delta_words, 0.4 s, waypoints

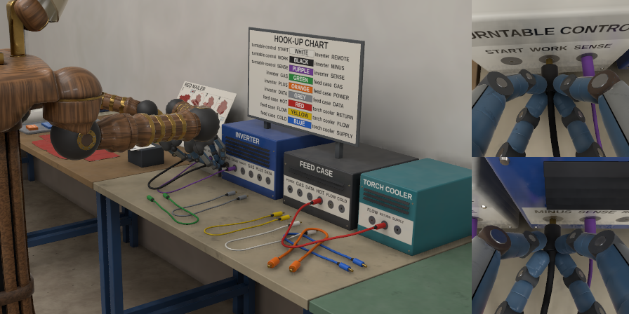R -69 736 2616, 49 79 37, -2 44 -90, 18, tips 0 -20 179, 17 4 178, 2 18 178, -13 -2 174. L -168 745 2740, 58 72 39, 82 -49 -31, 13, tips 0 19 179, 19 -1 179, 4 -14 179, -14 4 179. Base. Camera 821, 0 26 96, 100 -1 0

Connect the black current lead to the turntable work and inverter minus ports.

R right 1 down 8 near 1 tipaway 5 ccw 1 tipright 7 close 16t500500500i489500495m497491495r513504492 L right 1 tipaway 0 close 13t500499500i499500500m495509495r509493495 B501500499
